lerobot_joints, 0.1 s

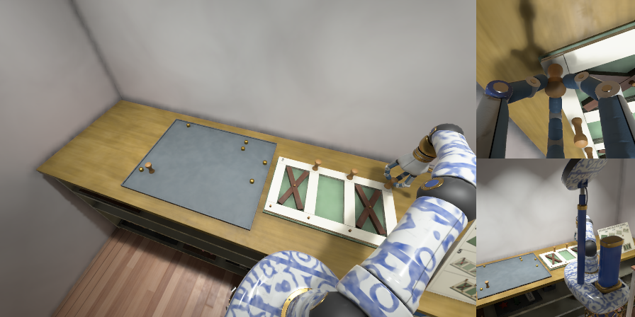R joints 34 71 27 39 -26 75 -147, 642 -280 88, 0 1 -100, -64 77 1, 22, tips 0 -19 146, 17 9 146, -17 9 146. Torso joints 574. Base. Camera 12 176 773, 60 21 -78, 33 -94 0
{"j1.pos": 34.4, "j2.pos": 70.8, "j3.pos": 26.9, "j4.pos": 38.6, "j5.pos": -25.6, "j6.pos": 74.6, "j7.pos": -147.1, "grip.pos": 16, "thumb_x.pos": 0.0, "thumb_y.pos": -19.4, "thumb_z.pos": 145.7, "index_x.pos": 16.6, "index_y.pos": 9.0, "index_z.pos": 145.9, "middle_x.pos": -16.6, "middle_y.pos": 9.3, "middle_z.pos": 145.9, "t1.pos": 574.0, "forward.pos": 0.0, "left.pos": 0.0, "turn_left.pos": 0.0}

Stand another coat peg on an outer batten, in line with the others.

{"j1.pos": 33.5, "j2.pos": 70.9, "j3.pos": 25.0, "j4.pos": 37.7, "j5.pos": -24.0, "j6.pos": 75.0, "j7.pos": -136.2, "grip.pos": 5, "thumb_x.pos": 0.0, "thumb_y.pos": -10.4, "thumb_z.pos": 141.4, "index_x.pos": 5.4, "index_y.pos": 1.5, "index_z.pos": 139.9, "middle_x.pos": -5.3, "middle_y.pos": 2.5, "middle_z.pos": 140.5, "t1.pos": 573.9, "forward.pos": -0.1, "left.pos": 0.2, "turn_left.pos": 0.0}
